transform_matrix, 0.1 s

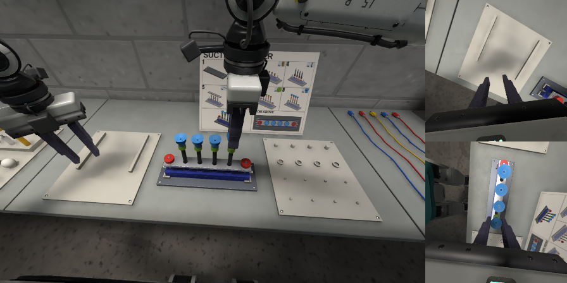R 414 -29 173, 0 0 -100, 100 -1 0, 29. L 396 377 99, 0 0 -100, 57 -82 0, 38. Base. Head 3 47. Camera 149 5 444, 68 4 -74, 6 -100 0
right matrix: 0.010 1.000 -0.003 0.414 1.000 -0.010 0.000 -0.029 0.000 -0.003 -1.000 0.173; gripper: 0.029
left matrix: 0.820 0.573 0.000 0.396 0.573 -0.820 0.001 0.377 0.000 -0.001 -1.000 0.099; gripper: 0.038
base: 0.000 0.000 0.000
head: 0.059 0.826

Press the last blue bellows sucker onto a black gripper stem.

right matrix: 0.012 1.000 -0.002 0.414 1.000 -0.012 0.001 -0.029 0.001 -0.002 -1.000 0.159; gripper: 0.015
